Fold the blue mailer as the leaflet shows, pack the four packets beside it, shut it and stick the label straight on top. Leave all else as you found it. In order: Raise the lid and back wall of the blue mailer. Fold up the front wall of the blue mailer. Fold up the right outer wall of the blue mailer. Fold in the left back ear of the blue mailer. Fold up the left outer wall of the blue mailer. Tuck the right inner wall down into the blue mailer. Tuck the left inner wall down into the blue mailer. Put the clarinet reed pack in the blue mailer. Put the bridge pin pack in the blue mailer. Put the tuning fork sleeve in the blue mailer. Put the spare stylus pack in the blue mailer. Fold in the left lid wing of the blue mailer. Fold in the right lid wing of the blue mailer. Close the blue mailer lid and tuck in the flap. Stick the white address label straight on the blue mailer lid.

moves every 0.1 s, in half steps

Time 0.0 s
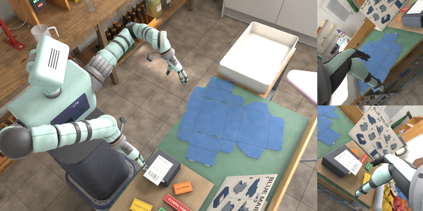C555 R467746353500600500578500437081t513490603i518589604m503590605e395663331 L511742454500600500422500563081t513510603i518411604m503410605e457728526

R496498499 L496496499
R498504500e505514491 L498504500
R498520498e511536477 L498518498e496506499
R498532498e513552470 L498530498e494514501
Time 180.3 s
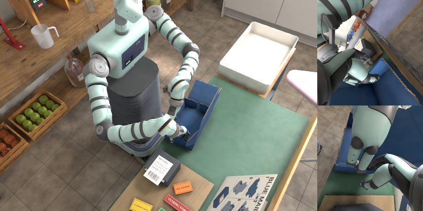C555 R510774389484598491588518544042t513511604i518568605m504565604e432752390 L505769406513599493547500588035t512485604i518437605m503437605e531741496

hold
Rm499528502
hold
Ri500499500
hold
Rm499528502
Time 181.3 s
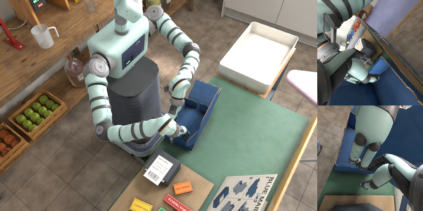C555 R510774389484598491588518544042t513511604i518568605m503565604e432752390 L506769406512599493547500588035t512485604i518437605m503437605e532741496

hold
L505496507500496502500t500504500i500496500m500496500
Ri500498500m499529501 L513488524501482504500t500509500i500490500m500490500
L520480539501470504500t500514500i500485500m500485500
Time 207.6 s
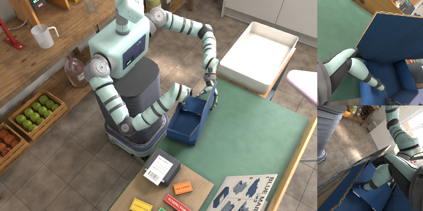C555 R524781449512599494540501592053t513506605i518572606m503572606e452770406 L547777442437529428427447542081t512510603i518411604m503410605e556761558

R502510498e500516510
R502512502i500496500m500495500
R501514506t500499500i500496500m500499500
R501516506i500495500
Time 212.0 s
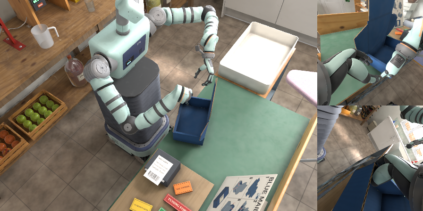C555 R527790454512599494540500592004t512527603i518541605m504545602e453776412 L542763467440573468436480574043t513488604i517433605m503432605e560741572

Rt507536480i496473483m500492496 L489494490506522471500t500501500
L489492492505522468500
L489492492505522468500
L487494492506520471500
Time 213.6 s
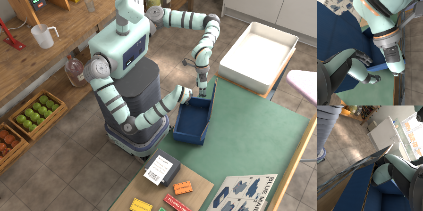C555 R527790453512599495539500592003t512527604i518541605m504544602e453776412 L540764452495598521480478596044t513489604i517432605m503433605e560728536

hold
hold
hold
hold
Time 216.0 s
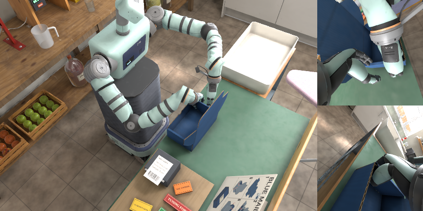C555 R539790446509599490570500571004t513526604i518542605m505544602e457776414 L551770441501598521506479598044t513489604i517432605m503433605e556735526

Rt505519494i498486494 L498524502
Rt505516495i498488494m499497498 L498526502
Rt505514496i498489495m500498499 L498524502
Rt505513496 L499522504
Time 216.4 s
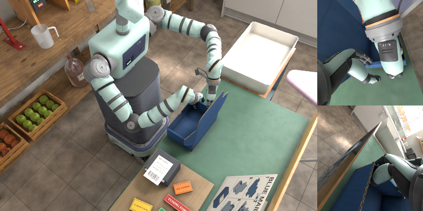C555 R539790446510599490570500571005t514525604i517542605m504545602e457775414 L551774440501598519506481598041t513489604i517434605m503435604e556738527

Rt504512496i497490496m500499499 Lm501497501
Rt505512497i502491497m500499500 Li501497501m501496502
Rt505511497 Lm501495502
R500496500t504511497m500499500 Li501496501
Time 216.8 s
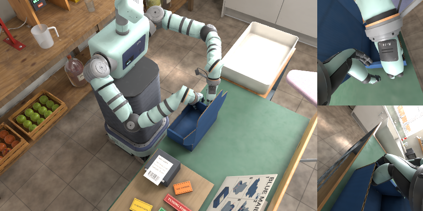C555 R539790446510599490570500571005t514525605i519542605m504545602e457776414 L551774440501598518506482598041t513489604i518435605m503435604e556738527

Rt503511497 Lm501494502
Rt502508498i498494498m500500499 Li501495501m501493502
Rt501503499i499498499m500500499 Lm500493503
Rt500499500i500501500m500501500 Lm500493503
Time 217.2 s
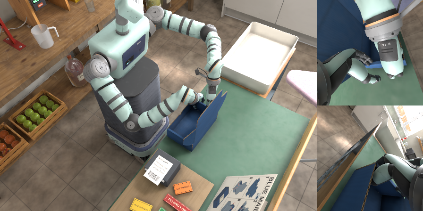C555 R539790446510599490570500571007t514524605i519542605m504545602e457776414 L551774441501598518506482598042t513489604i518434605m504434604e556738527

Rt500499500m500501501 Li500495501m500492503
Rt500499500i501502501m500502501
Rt500498499i500503501m500503500 Li500495501m500492503
Rt500495500i501508501m500507501 Lm500492503
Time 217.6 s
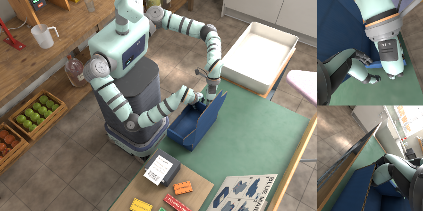C555 R539790446510599490570500571011t513522604i519544606m504548602e457776414 L551774441502598518506482598043t513489604i518433606m504434604e556738527

Rt500491500i499519500m500513502
Rt500487500i500521499m500518502 Lm500491503
Ri499519498m500515502
Rt499495500m500508501 Li500495500
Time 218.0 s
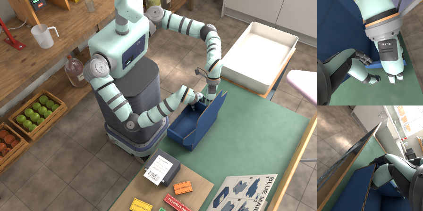C555 R539790446510599490570500571043t513510604i519565606m504566605e457776414 L551773441502598518506482598043t513489604i518433606m503434605e556738527

Rt499500500
Ri499501500m500501500 Lm500490503
Li500495500
Li500501500
Li500504500m500488504
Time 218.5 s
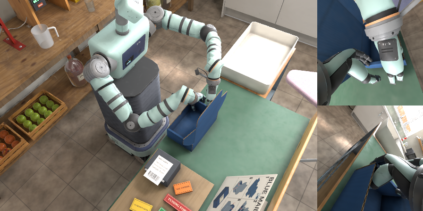C555 R539790446510599490570500571044t513511605i518568605m504567605e457775414 L551774441502598518506482598045t513489604i518428606m504435604e556738527

Lm500487504
Lm500486504
R500498498
R495488493500488500500 Lm500485504
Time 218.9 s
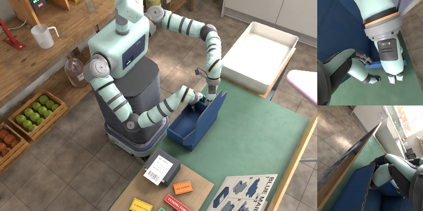C555 R539789446510599490569500572044t512511605i517568605m504568605e457775414 L551774441502598518505482598043t513489604i518431606m504435604e556738527

R492474487500478500500 Li500502499
R496454489500484500500 Lm500484504
R499438494
R501432496 Lm500484504
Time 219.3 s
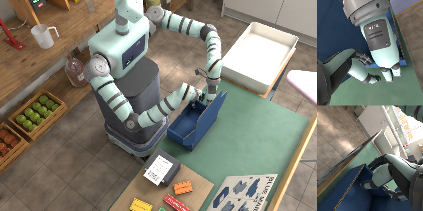C555 R538778444511599491562500578044t512511605i517568605m504568605e459769411 L551774441502598518505482598043t513489604i518433605m504434605e556738527

R497434491 Lm500483504
R487444482e500470484
R474454470502502500500 L500516502m499483503
R468464469504516503500 L500500502
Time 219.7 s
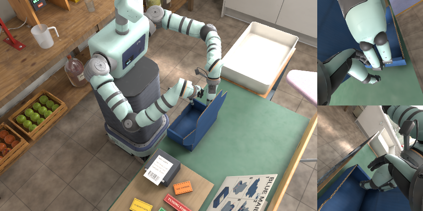C555 R534767439510599491564500577044t512511605i517568605m504568605e458761406 L551773441502598518506481598044t513489604i518432605m504433606e556738527

R466472469505530505500 L498480502i500501501m499483503
R466474471507534505500 L498462502i500500501
R463472474507536505500 L497448510500500502500m500507498
R461472476507536505500 L500442542489494508500m501512498
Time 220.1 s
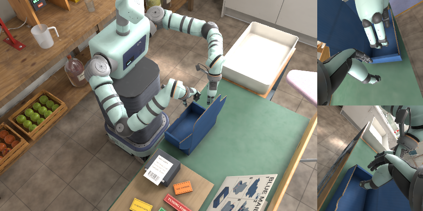C555 R527762432505600495582499557044t512511605i517568605m504568605e450757399 L551765442500598518505482598049t513489604i518432606m503422607e557733527

R463472476507536505500e467484477 L506442578480488515500m501513497
R467472479507536505500 L512444595475486518500
R469474475505536505500 L511448599475486520500
R466474469503536505500 L505460602477490517500
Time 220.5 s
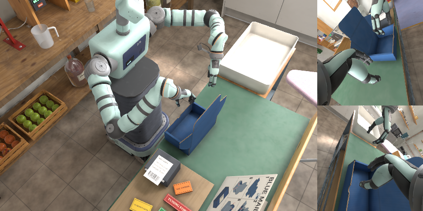C555 R519756427501600499595500532044t512511605i517568605m504568605e442752393 L553754462487599498496501600044t513489604i518432606m504432605e562733552

R463474464504536503500 L496472605482492513500
R464474460502536500500 L494478608486494512500
R464474458500536500500e462474486 L494482610486496512500e469502623
R464474458500536502500 L494484610486496512500
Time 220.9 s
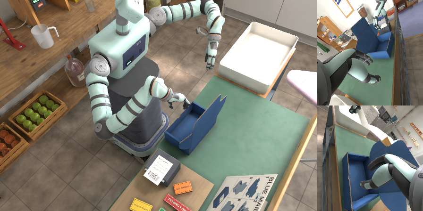C555 R511751418501600500600499504044t512511605i517568605m504568605e432745388 L551749485479597485491514599044t513489604i518432606m504432605e558733581

R464474458500536502500 L494486604488496510500
R464472458500538500500 L496490564
R467474461500534500500 L497496520500500502500
R480486473500520500500
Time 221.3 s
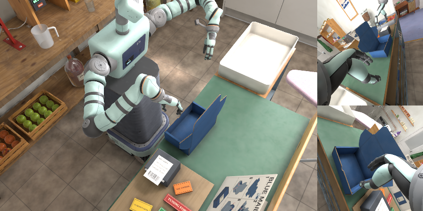C555 R504745409500600500598500478044t512511605i517568605m504568605e422737386 L551748496477595480489518598044t513489604i518432606m504432605e550730597

R494496489
hold
hold
L497496504
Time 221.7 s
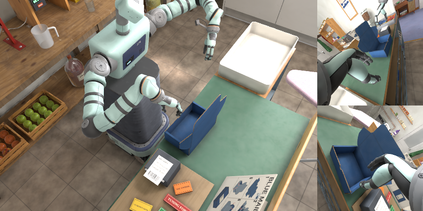C555 R504745409500600500597500477044t512511605i517568605m504568605e421736386 L551748496476595481489517598044t513489604i518432606m504432605e550730597

hold
R496498499
hold
hold
R498496502
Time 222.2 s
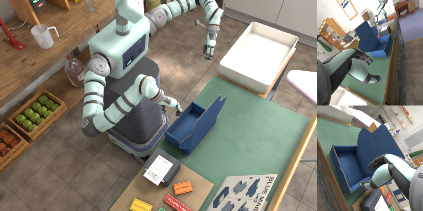C555 R504745408500600500597500477044t512511605i517568605m504568605e421736386 L551748496476595481489517598044t513489604i518432606m504432605e550729597

hold
hold
B501497500
B502488500
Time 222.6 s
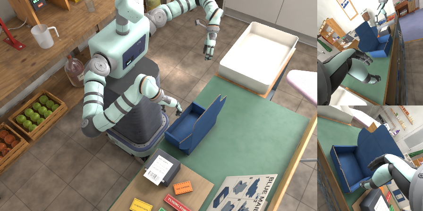C555 R504745408500600499597500477044t512511605i517568605m504568605e421736385 L551748496476595480489517598044t513489604i518432606m504432605e550729597

B505476500
R491500491502502500500 B507464499
B509454499
B510446499
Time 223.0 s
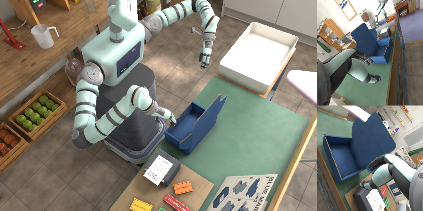C555 R495745391500600500597500476044t512511605i517568605m504568605e414735372 L543748479476595481489517598044t513489604i518432606m504432605e544730582

B511441499
B511440499
B511441499
B511445499
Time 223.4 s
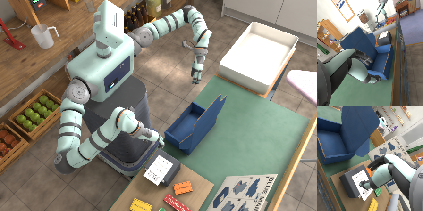C555 R483745367500600500597500476044t512511605i517568605m504568605e402735348 L531748454476595481490517598044t513489604i518432606m504432605e532730559

B509452500
B507461500
B505472499
B503485499
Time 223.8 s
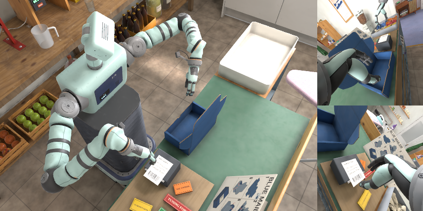C555 R476745352500600501597500476044t512511605i517568605m504568605e394735332 L523747439476595481490517598044t513489604i518432606m504432605e524729543

hold
hold
hold
hold
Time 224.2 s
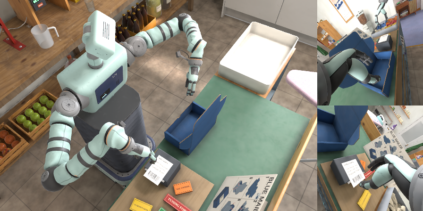C555 R477745353500600500597500476044t512511605i517568605m504568605e394735331 L524748441476595481490517598044t513489604i518432606m504432605e524729541

hold
hold
hold
hold
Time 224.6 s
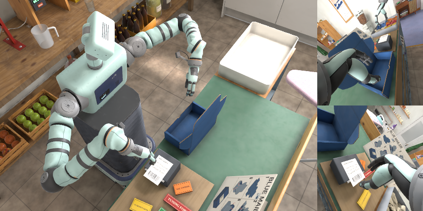C555 R476745353500600500597500476044t512511605i517568605m504568605e394735331 L524748440476595481490517598044t513489604i518432606m504432605e524730541

R519482485500488500500t500498500i500503500m500503500 L534498531499494504500t500503500i500497499m500497500
R540468464500476500500t500492500i500508500m500508500 L568498557501490506500t500509500i500491499m500492500
R547464458500472500500t500487500i500513500m500513500 L579498565503490507500t500514500i500486500m500486500
R544468462498472498500t500483499i500516499m500517500 L581500565503488509500t500517499i500483500m500483500
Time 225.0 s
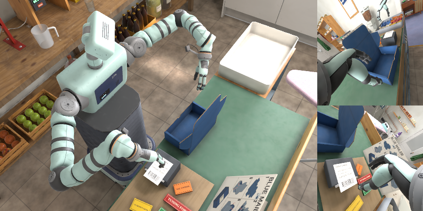C555 R485739345499600501600501493063t512502605i518578606m503578606e401735331 L538748451473594480482516597065t513499605i518421606m504422605e520727547

R526480476498484498500t500485498i500512499m500515499 L581500567501488508500t500514499i500487499m500486500
Ri500509499m500509500 L573498564501488506500
Rm500504500 L542496541
R496496501
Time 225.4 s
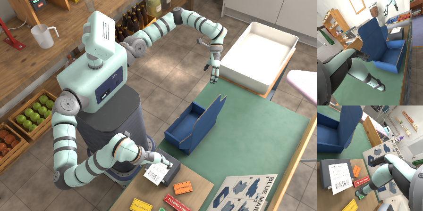C555 R487738343500600500600500497081t512490603i518588604m503590605e404735332 L551748462470593478475515596081t512510603i518411604m504411605e517726551

L498498502
R498498500500498500500
hold
hold
hold
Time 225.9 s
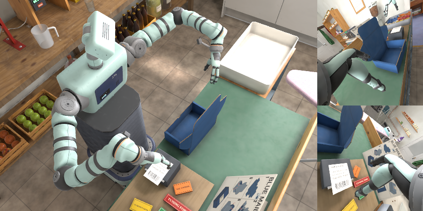C555 R487738343500600500600500498081t512489603i518588605m503590605e405735332 L551748461470593478475514596081t513510603i518411604m504411605e517726551

hold
R496496499
R496496497
L496496501
hold
